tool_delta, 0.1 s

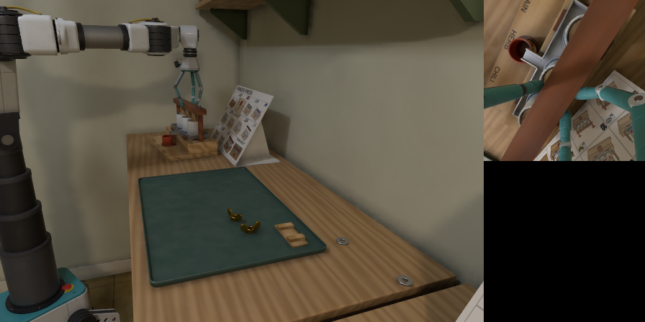R -226 232 1473, -3 100 -2, 90 3 44, 38, tips 0 -36 199, 15 12 198, -17 12 197. Base. Camera 426, 0 32 95, 100 -1 0

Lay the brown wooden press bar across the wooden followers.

R500500502500500500485t500516497i498493499m500494500
